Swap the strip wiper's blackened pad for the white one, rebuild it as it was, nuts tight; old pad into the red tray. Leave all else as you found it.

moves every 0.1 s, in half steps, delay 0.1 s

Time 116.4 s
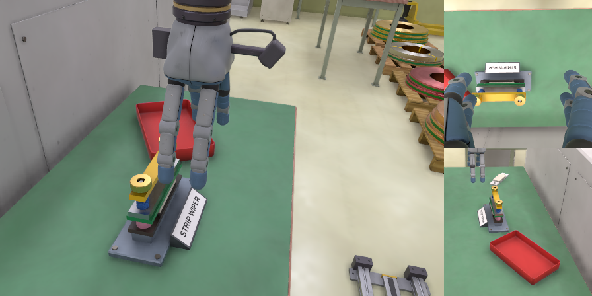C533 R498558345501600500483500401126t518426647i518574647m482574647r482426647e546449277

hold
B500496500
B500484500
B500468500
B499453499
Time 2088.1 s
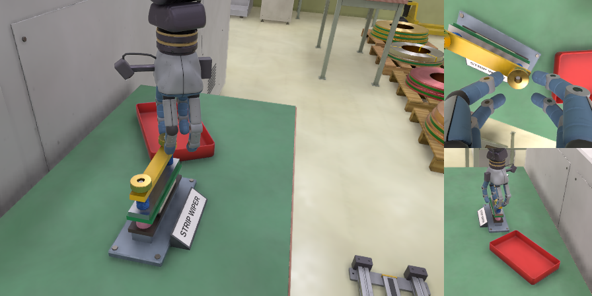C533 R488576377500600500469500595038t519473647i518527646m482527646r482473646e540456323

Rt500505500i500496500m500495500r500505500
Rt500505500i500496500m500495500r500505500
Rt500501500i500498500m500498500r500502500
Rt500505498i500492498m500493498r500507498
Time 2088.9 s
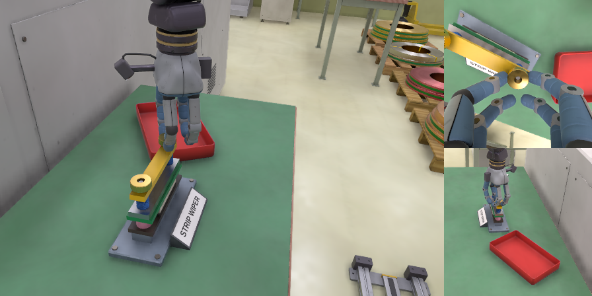C533 R487576377500600500466500594024t519480646i518521646m482509642r482492642e540456324

R497500506500450500500i500483494
R495498509500426500500t499512497i500482494m500497500r500503500
R491498511500402502500t499512496
R487500510500386502500m500497499r500503499
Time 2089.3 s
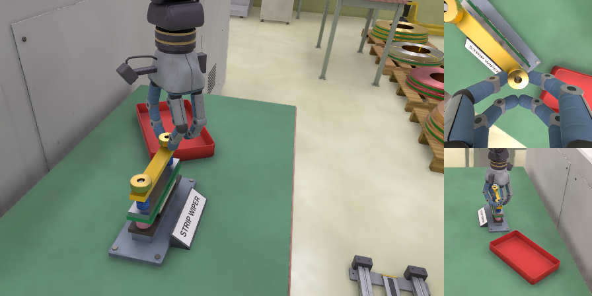C533 R487576379500600500433500574024t519481646i518521646m482507642r482493642e539456324

R483500508502382500500t499510497i500484495m500499500r500501500
R483500508502380500500t499508498i500487496m500502501r500498501
R483500506502380500500t499507498i500489497m500503501r500497501
R482500500502380500500t499506498i500493498m500505502r500495502
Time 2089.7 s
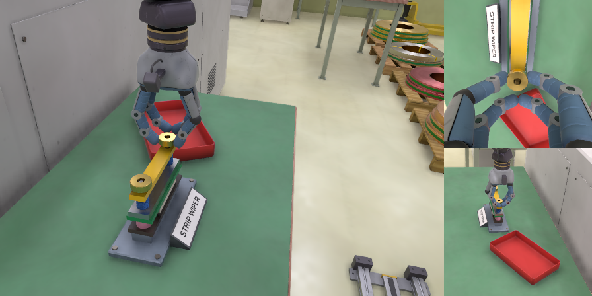C533 R483576380500600500400500491024t519480647i518520646m482508643r482492643e537458326

R483500496502380500500t499505498i500494498m500506502r500494502
R485500490500380500500i501495499m500506502r500494502
R485498490500380502500t499504499
R488500485500382502500t500505498i501494498m500501500r500498500
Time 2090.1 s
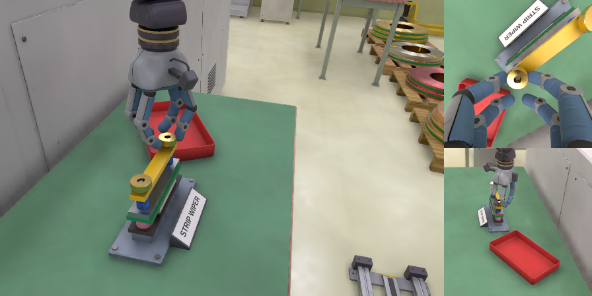C533 R480576378500600500440500420025t519479647i518520647m482514645r482486645e535458325

R492498483502382502500t500507498i501492497m500498499r500502499
R498500480502380500500t500509497i501489496m500495498r500505498
R500500482502380500500i501490497m500496499r500504499
R500500484500394500500t499511497i501489497m500496499r500504499
